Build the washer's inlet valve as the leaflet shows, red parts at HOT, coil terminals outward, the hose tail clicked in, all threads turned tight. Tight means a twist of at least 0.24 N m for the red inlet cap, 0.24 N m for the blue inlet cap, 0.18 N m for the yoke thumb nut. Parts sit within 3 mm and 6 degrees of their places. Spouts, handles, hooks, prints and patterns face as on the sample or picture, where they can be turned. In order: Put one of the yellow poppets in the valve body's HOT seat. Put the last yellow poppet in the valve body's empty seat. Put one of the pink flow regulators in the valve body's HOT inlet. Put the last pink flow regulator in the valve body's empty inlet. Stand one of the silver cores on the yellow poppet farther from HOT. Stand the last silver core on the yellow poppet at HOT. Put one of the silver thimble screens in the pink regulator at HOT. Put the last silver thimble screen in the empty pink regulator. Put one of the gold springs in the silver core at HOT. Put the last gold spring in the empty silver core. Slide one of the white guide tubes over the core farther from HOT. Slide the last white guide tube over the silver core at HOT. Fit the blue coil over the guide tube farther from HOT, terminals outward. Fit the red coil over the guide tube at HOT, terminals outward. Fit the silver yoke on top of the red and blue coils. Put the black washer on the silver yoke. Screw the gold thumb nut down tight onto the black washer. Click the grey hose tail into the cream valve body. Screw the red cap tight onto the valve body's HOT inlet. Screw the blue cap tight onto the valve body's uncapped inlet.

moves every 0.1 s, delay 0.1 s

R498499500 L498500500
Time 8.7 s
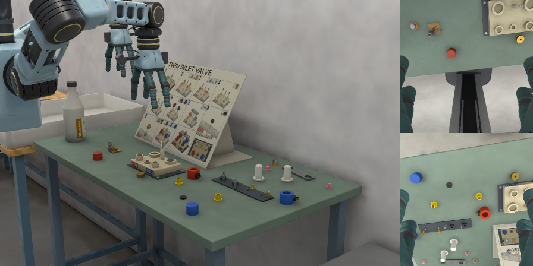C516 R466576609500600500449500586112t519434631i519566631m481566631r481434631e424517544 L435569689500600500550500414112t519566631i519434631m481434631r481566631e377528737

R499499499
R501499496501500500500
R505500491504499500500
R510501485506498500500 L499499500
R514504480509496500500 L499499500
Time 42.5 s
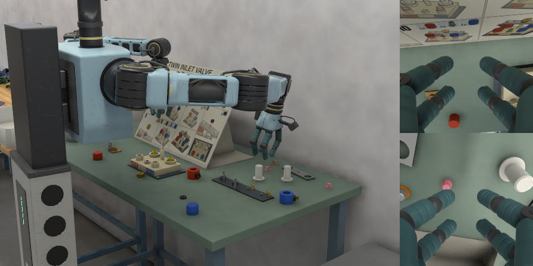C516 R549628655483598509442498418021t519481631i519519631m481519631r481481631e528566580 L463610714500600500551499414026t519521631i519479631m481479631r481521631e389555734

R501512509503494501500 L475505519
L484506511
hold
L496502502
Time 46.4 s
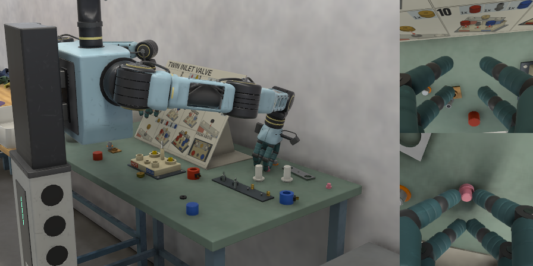C516 R549640661479597512451500413011t519487631i519514631m481507631r481493631e525572588 L454612722500600500551500414026t519521631i519479631m481479631r481521631e378558731

Rt500504500
Rt500502499i500497499m500496498r500504498
Rt500504497i500492496m500491495r500509495
Ri500490496m500490495r500510495
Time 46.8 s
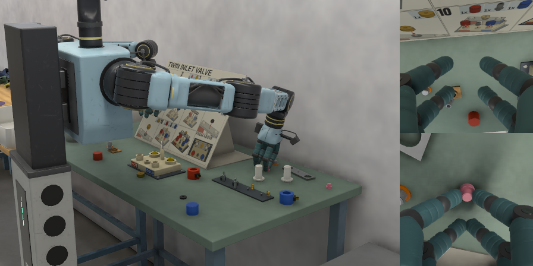C516 R549640661479597512451500413008t519489631i519513631m481506632r481493632e525572588 L454612722500600500551500414026t519521631i519479631m481479631r481521631e378558731

Rt500506498i500490496m500489495r500511495
R499497499i500491497r500510496
R499493498
R500487498
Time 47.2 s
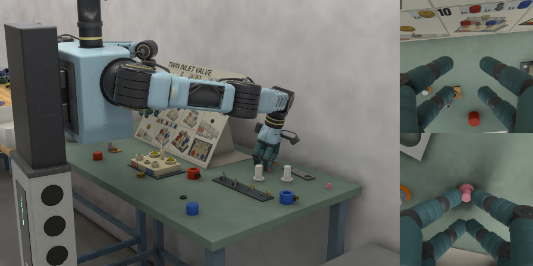C516 R549640661479597512451500413006t519489631i519511631m481505631r481494631e525572588 L454612722500600500551500414026t519521631i519479631m481479631r481521631e378558731

R500483498
R500481499
R499483499
R499487499
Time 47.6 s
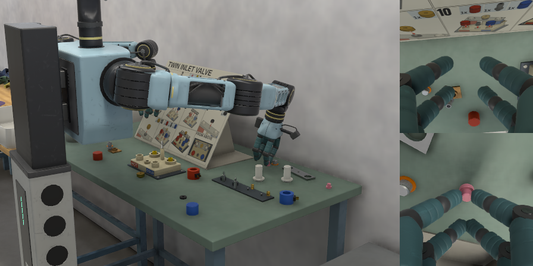C516 R549635661479597512451500413006t519489631i519512631m481505631r481494631e525570587 L454612722500600500551500414026t519521631i519479631m481479631r481521631e378558731

R500491499
hold
hold
hold
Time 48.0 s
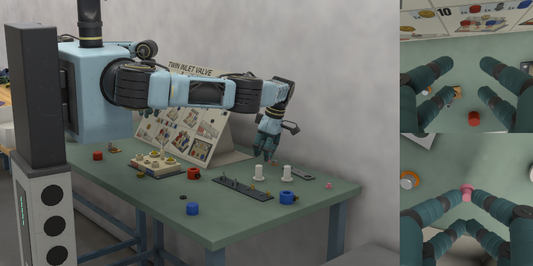C516 R549632661479597512451500413006t519489631i519512631m481505631r481494631e526569587 L454612722500600500551500414026t519521631i519479631m481479631r481521631e378558731

R499499498
hold
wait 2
R499494499
R499488499
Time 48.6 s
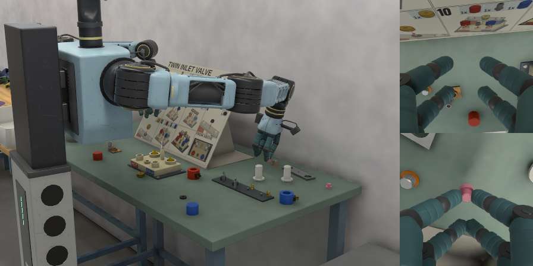C516 R549632661479597512451500413006t519489631i519512631m481505631r481494631e526569586 L454612722500600500551500414026t519521631i519479631m481479631r481521631e378558731

R496476499
R490466498500499500500
R476459497500497500500
R461459496500496500500
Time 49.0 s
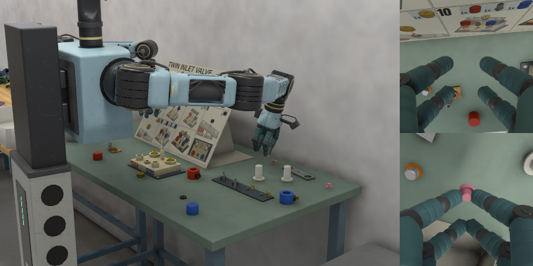C516 R548628661479597512451500413006t519489631i519512631m481505631r481494631e527566585 L454612722500600500551500414026t519521631i519479631m481479631r481521631e378558731

R447467495500495500500
R437477494500494501500
R432487494500493501500
R429494494499493501500
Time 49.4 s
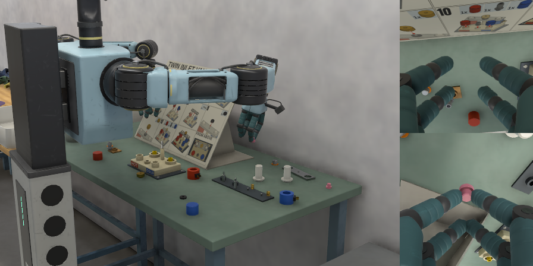C516 R534615660480597511455501410006t519489631i519512631m481505631r481494631e528561579 L453612722500600500551500414026t519521631i519479631m481479631r481521631e378558731

R427497495499493501500e500497501
R427499496499493501500e499496506
R427500498500493501500
R427500501500493501500
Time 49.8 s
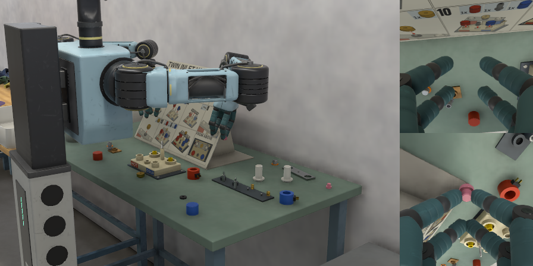C516 R511613659479597509462500407006t519489631i519512631m481505631r481494631e529560578 L454612722500600500551500414026t519521631i519479631m481479631r481521631e378558731

R427500504500493501500
R427500506500493500500
R428500509500493500500
R428500511500493500500
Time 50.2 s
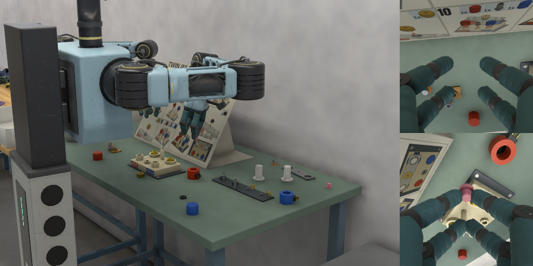C516 R489613661478597507469500405006t519489631i519512631m481505631r481494631e527559585 L454612722500600500551500414026t519521631i519479631m481479631r481521631e378558731

R429501513500493501500
R429503513500493501500
R431509513500494501500
R436516513500494500500
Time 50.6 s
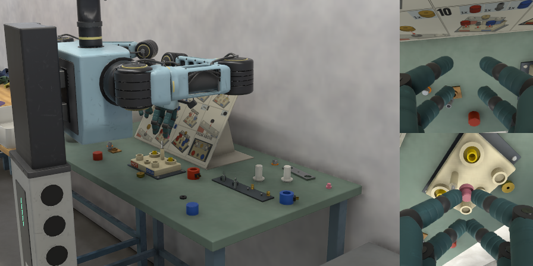C516 R469614665478597505476500403006t519489631i519512631m481505631r481494631e521559599 L454612722500600500551500414026t519521631i519479631m481479631r481521631e378558731

R448526510501495500500
R462532507
R478530503501498500500
R489524501
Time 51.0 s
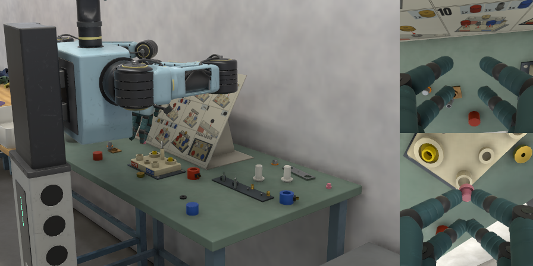C516 R448621669478598503483499402006t519489631i519512631m481505631r481494631e512562611 L453612722500600500551500414026t519521631i519479631m481479631r481521631e378558731

R495515499
hold
hold
hold
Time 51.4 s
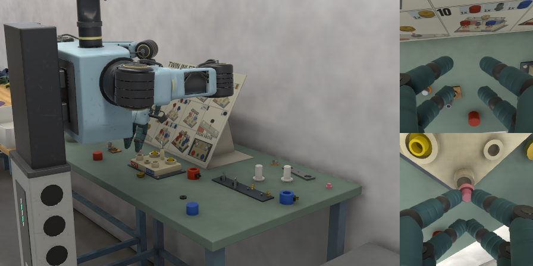C516 R446627670478598503483500401006t519489631i519512631m481505631r481494631e510565613 L454612722500600500551500414026t519521631i519479631m481479631r481521631e378558731

hold
R502501500
R503502501
R503503501
R502503500
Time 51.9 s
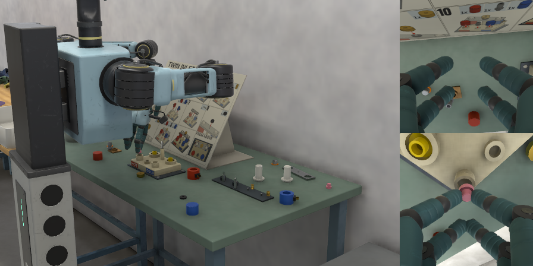C516 R446628670478597504483500401006t519489631i519512631m481505631r481494631e510565613 L454612722500600500551500414026t519521631i519479631m481479631r481521631e378558731

R501503500
R500502499
R500502499
R500502499
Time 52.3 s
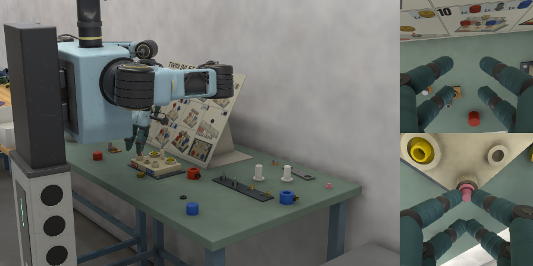C516 R447629671478597503483500401006t519489631i519512631m481505631r481494631e510565613 L454612722500600500551500414026t519521631i519479631m481479631r481521631e378558731

R500502499
R500502499
hold
R499501498
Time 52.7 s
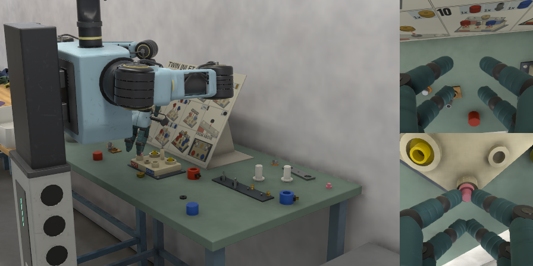C516 R447630671478597504483500401006t519489631i519512631m481505631r481494631e510566613 L454612722500600500551500414026t519521631i519479631m481479631r481521631e378558731

hold
hold
hold
R500501499t500504499i500493497m500492497r500508497
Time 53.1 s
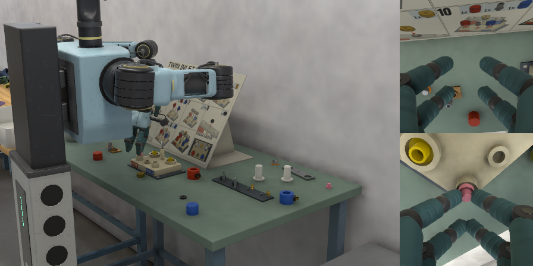C516 R446630670478598504483500401006t519489631i519512631m481505631r481494631e510566613 L454612722500600500551500414026t519521631i519479631m481479631r481521631e378558731

Rt500501500i500497499m500497499r500503499
Rt500499500i500501500m500501500r500499500
Rt500497500i500503500m500503500r500497500
R500498499t500495500i500505500m500505500r500495500
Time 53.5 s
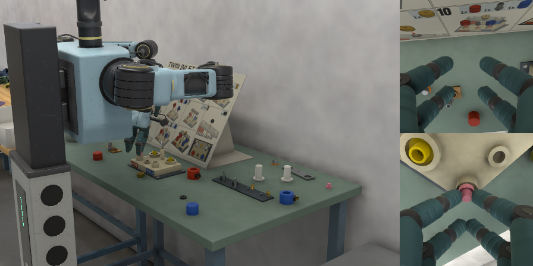C516 R446630671478598504483500401008t519488631i519513631m481507631r481493631e510566613 L453612722500600500551500414026t519521631i519479631m481479631r481521631e378558731

R500495499t500492500i500507500m500509500r500491500
R500491499t500494500i500505500
R500490498t500499500i500501500m500506500
R499492498
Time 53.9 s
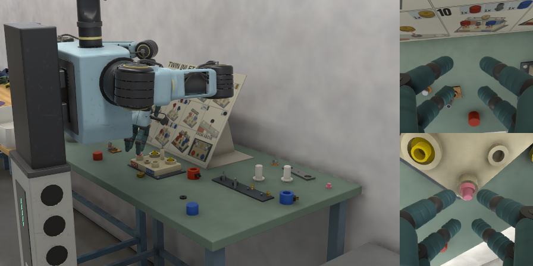C516 R447628671478598504483500401021t519481631i519519631m481515631r481485631e510565613 L454612722500600500551500414026t519521631i519479631m481479631r481521631e378558731

hold
R500498499i500499500
hold
hold
Rt500504500i500496500m500494499r500506499
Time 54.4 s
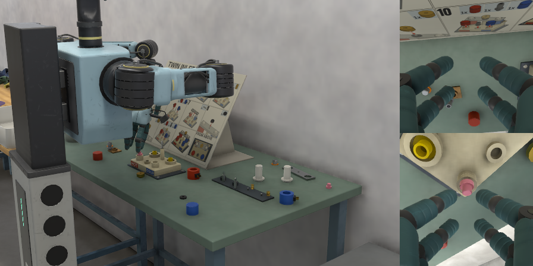C516 R447627670478597504483500401018t519483631i519517631m481516631r481483631e510564613 L454612722500600500551500414026t519521631i519479631m481479631r481521631e378558731

hold
Rt500504500i500496500m500494500r500506500
Rt500504500i500495500m500495500r500505500
Rt500504500m500496500r500504500
Rt500504500i500496500m500495500r500505500
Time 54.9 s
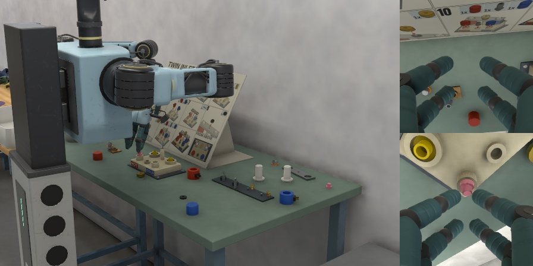C516 R447627670478597504483500401009t519488631i519513631m481510631r481489631e510564613 L454612722500600500551500414026t519521631i519479631m481479631r481521631e378558731

Rt500504500i500495500m500495500r500505500
Rt500504500
R500500498500500501500t500504500i500495500
R500501498500500502500t500501499i500498499m500496498r500504498
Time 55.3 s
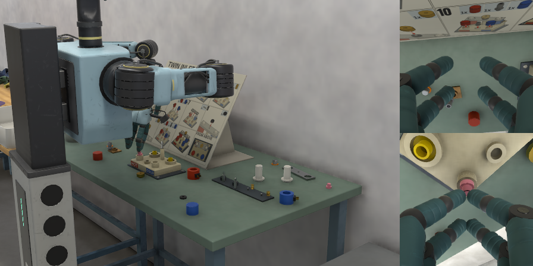C516 R447627670478597504483500401001t519492631i519509631m481507631r481493631e510564613 L454612722500600500551500414026t519521631i519479631m481479631r481521631e378558731

R500503498t500506498i500490496m500488495r500512495
R500505498t500507497i500490495m500487494r500513494
R499506499t500503499i500495498m500493497r500507497
R499507499t500507496i500488494m500486493r500514493
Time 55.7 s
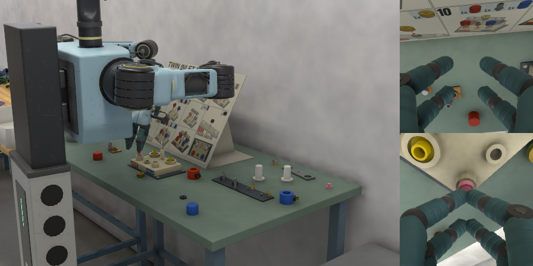C516 R447628670476597503483499401000t519494631i519506631m481506631r481494631e511565612 L454612722500600500551500414026t519521631i519479631m481479631r481521631e378558731

R500507498t500513494i500481490m500478488r500522488
R500505498t500514493i500479488m500476486r500524486
hold
R499504499
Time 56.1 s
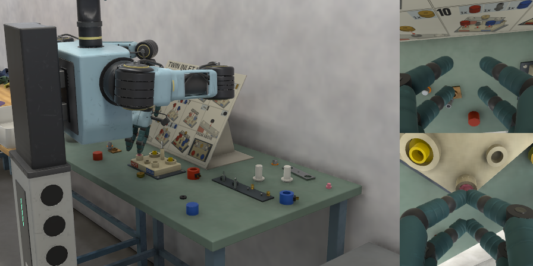C516 R447629670476597504483500401000t519495630i519506630m481505631r481495631e511566612 L454612722500600500551500414026t519521631i519479631m481479631r481521631e378558731

L500499499
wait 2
R499501499t500511494i500482490m500480488r500520488
R499496499t500501498i500494496m500493495r500507495
R499489499t500490500i500508500m500508499r500492499
R499481499501499501500t500486501i500513501m500514500r500487500
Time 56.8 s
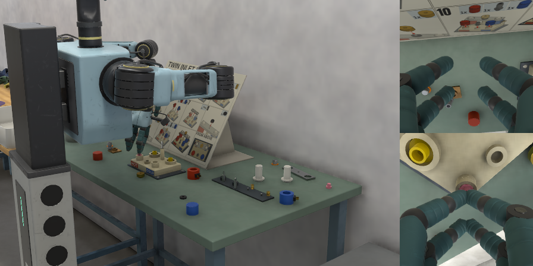C516 R447629670477597503483499401000t519495630i519506630m481505631r481494631e510566612 L454612722500600500551500414026t519521631i519479631m481479631r481521631e378558731

R499479498
R500482498i500509501r500491501
R500489498500500500500
hold
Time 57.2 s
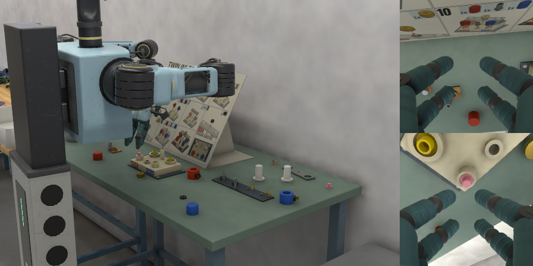C516 R447623670476597504484500401020t519481631i519517631m481518631r481483631e511564612 L454612722500600500551500414026t519521631i519479631m481479631r481521631e378558731

hold
hold
hold
R500495499t500501500
R503489498
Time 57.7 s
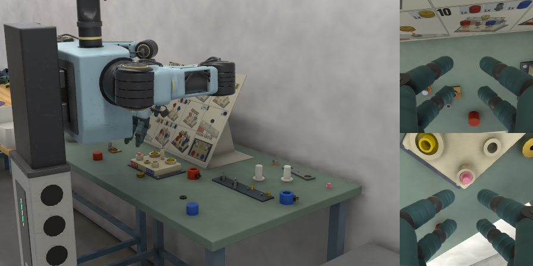C516 R447622670476597504484500401022t519481631i519519631m481519631r481481631e511563612 L454612722500600500551500414026t519521631i519479631m481479631r481521631e378558731

R513482495500500499500
R525478490500499498500
R542479485499498497500
R555483481499498496500
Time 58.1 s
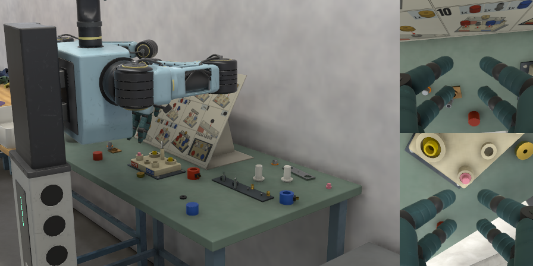C516 R450618669477597504484500401021t519482631i519519631m481519631r481481631e513561610 L454612722500600500551500414026t519521631i519479631m481479631r481521631e378558731

R564490478499498495500
R568495477499498494500
R569498477499498494500
R570499476499497494500
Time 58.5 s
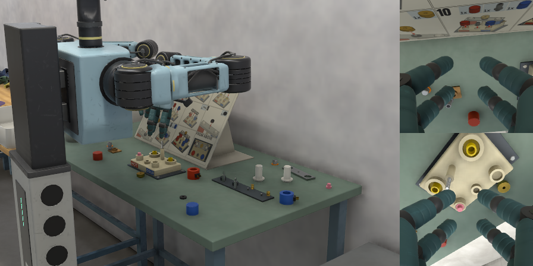C516 R469613663481598503486500401021t519482631i519519631m481519631r481481631e521558598 L454612722500600500551500414026t519521631i519479631m481479631r481521631e378558731

R570499476499497494500
R571500476499497494500
R570500476499498494500
R571500476499498494500
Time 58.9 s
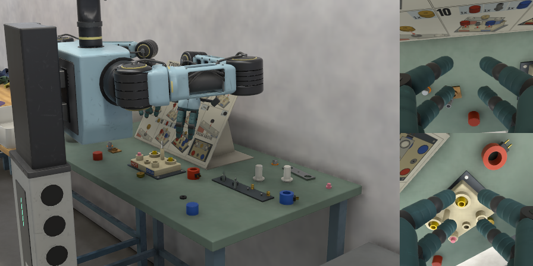C516 R491613656487599502489500401021t519482631i519519631m481519631r481481631e527557584 L454612722500600500551500414026t519521631i519479631m481479631r481521631e378558731

R571500476499498493500
R571500475499498493500
R570500475499498493500
R570500476499498494500
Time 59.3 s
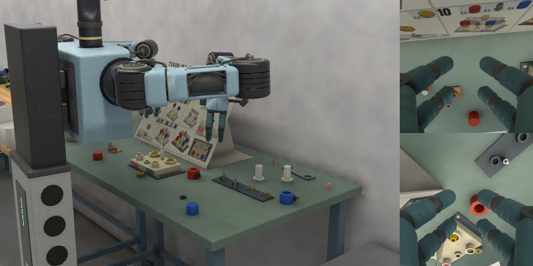C516 R513613649493600501491500400021t519482631i519519631m481519631r481481631e529556573 L454612722500600500551500414026t519521631i519479631m481479631r481521631e378558731

R570500476499498494500
R571500476500497494500
R570500476500497494500
R570500476500497494500
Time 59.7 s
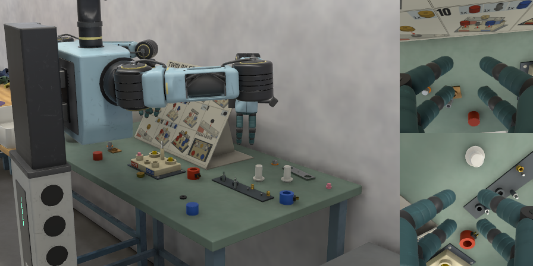C516 R533613642499600500493500400021t519482631i519519631m481519631r481481631e530556565 L454612722500600500551500414026t519521631i519479631m481479631r481521631e378558731

R570500476500498493500
R570500476500498493500
R570500476500498493500e500497501
R570501476500498493500
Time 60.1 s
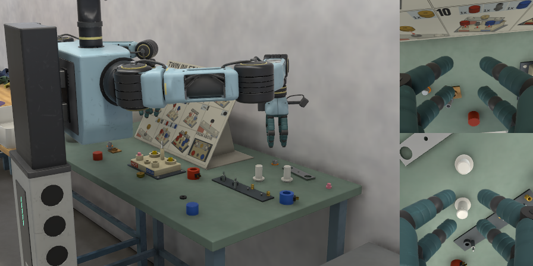C516 R558613634505600500496500400021t519482631i519519631m481519631r481481631e530556561 L454612722500600500551500414026t519521631i519479631m481479631r481521631e378558731

R570503477500498493500
R569508477500498493500
R564521479500498494500
R556533481500498494500
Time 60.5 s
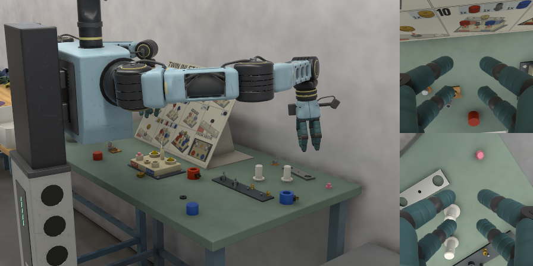C516 R578614627510599500498500400021t519482631i519519631m481519631r481481631e530557564 L454612722500600500551500414026t519521631i519479631m481479631r481521631e378558731

R541542486500498495500
R526545491
R513539495500499497500
R505529497
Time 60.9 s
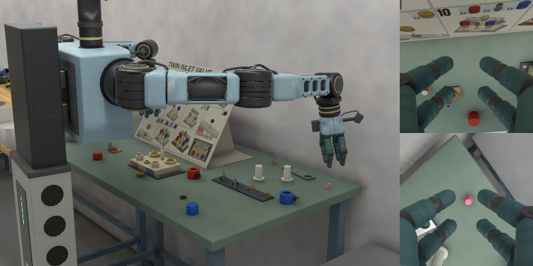C516 R596626621515599500501500400021t519482631i519519631m481519631r481481631e530563571 L454612722500600500551500414026t519521631i519479631m481479631r481521631e378558731

R501517499500500498500
hold
hold
hold
